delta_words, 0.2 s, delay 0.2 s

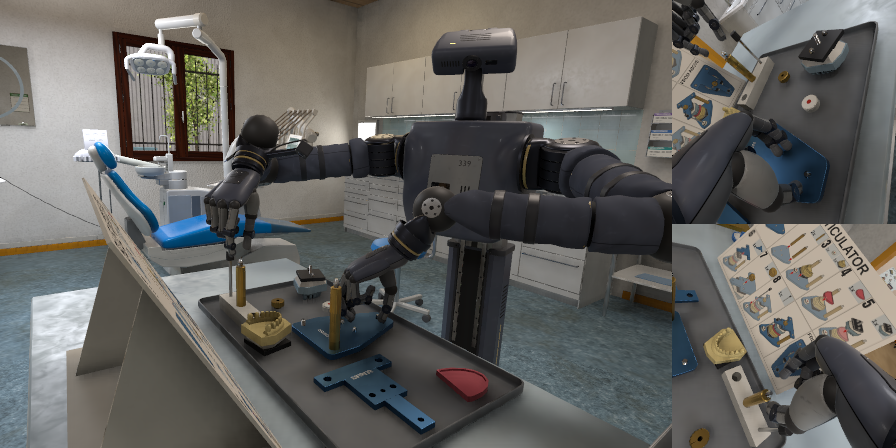R -164 188 704, 1 100 0, -33 0 -94, 18, tips 15 24 124, 16 71 125, 6 43 74, -10 40 66, -21 39 59. L 64 298 678, 1 100 0, 99 -1 -17, 39, tips 15 -20 124, 23 -74 125, 6 -73 125, -10 -41 65, -21 -39 58. Camera 330, 1 20 98, 100 -3 0

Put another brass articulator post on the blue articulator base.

R down 2 cw 1t500499500i500500500m500500500r500500500l499500500 L down 1 open 1t500499500i500500500m500500500r500500500l500500500
